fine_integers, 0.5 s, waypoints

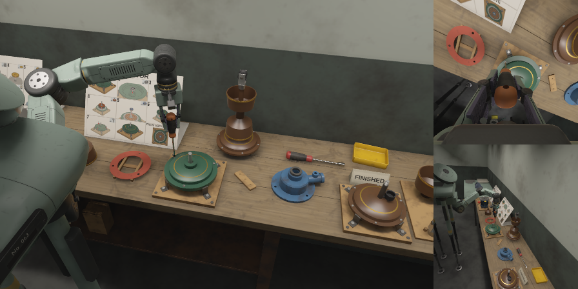R 661 -172 223, 0 0 -100, 44 -90 0, 31. Base. Camera -224 -529 934, 74 16 -65, 22 -98 1
66127,-17176,22343,-30582,-7117,-55,3057,0,0,0

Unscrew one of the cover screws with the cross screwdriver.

66296,-17194,22046,-21479,-22903,-50,2131,1,-20,0
